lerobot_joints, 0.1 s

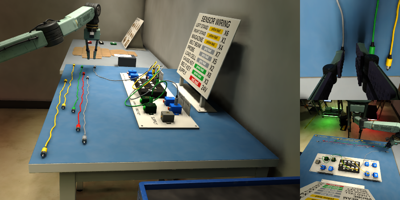R joints -9 112 -87 53 -73 102 156, 730 398 78, 0 5 -100, -100 3 0, 19. Torso joints 519. Base. Camera 715 -1257 397, 21 92 -32, 98 -19 9
{"j1.pos": -9.3, "j2.pos": 111.6, "j3.pos": -87.5, "j4.pos": 52.6, "j5.pos": -72.7, "j6.pos": 102.3, "j7.pos": 156.2, "grip.pos": 16, "t1.pos": 518.9, "forward.pos": 0.0, "left.pos": 0.0, "turn_left.pos": 0.0}

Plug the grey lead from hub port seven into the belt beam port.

{"j1.pos": -6.4, "j2.pos": 109.2, "j3.pos": -86.4, "j4.pos": 55.8, "j5.pos": -73.2, "j6.pos": 94.7, "j7.pos": 162.4, "grip.pos": 16, "t1.pos": 518.9, "forward.pos": 0.2, "left.pos": -0.2, "turn_left.pos": 0.0}
